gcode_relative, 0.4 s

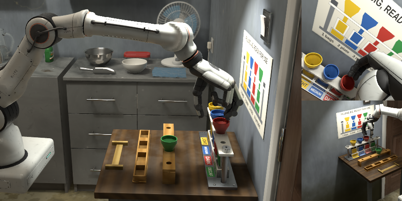R 808 29 192, 0 2 -100, 100 9 0, 65, tips 21 24 177, 34 109 178, 9 110 178, -14 57 93, -31 56 83. Base. Camera 754 -1206 694, -12 93 -35, 99 13 1

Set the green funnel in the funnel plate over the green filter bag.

G91 G1 X-88.0 Y-12.4 Z-0.3 A-0.8 B-0.1 C-0.1 S64.3
